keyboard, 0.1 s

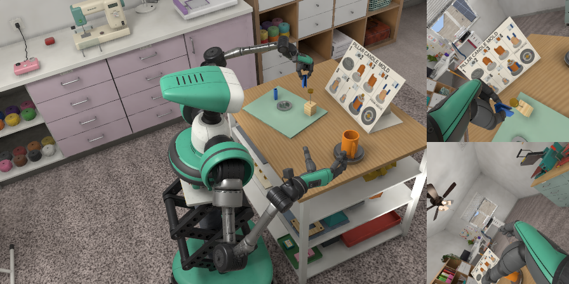R 228 914 901, 31 -8 95, 95 4 -30, 96, tips 15 -12 123, 21 106 124, 4 106 125, -13 107 122, -28 104 102. L 298 1135 1649, 0 100 1, -98 0 -21, 7, tips 15 -30 124, 16 -59 126, 7 -45 63, -11 -42 56, -22 -42 51. Base. Camera 1369, -9 67 74, 99 14 0

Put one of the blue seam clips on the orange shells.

L> d11 r2 s21 x7
